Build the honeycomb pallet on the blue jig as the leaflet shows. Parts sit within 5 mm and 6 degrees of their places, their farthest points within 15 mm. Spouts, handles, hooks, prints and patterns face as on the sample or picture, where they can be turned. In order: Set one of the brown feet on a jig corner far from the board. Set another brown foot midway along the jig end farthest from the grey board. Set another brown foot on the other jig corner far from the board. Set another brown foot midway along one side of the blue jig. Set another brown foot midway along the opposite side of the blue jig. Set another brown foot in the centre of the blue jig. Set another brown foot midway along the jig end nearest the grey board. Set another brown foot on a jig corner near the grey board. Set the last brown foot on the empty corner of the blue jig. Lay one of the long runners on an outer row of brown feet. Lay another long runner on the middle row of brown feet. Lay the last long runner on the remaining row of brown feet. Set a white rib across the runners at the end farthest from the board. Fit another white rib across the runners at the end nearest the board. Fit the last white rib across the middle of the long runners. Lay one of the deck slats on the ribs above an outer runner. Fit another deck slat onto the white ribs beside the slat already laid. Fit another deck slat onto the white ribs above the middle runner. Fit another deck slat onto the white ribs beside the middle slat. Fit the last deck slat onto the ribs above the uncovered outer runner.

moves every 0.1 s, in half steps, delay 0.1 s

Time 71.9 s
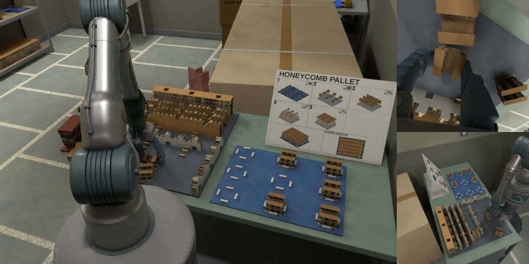C535 R437709503500600500402500518067e439557466

hold
hold
hold
hold
hold
R499496496502500500493
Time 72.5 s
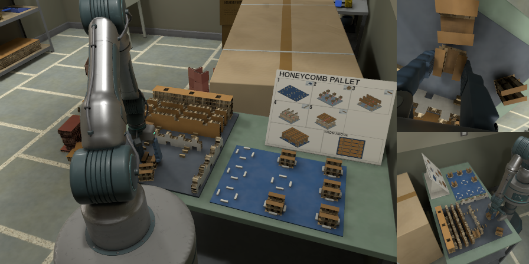C535 R436709503500600500402500518054e438557466

R499496496502500500504
hold
hold
hold
R502498498
hold
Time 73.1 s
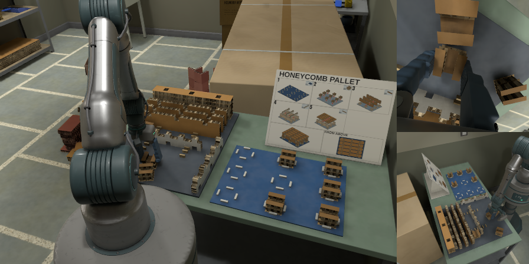C535 R436709503500600501402500518053e438557466

R500498498
hold
hold
R500488498
R502476498
R506456497500498500500
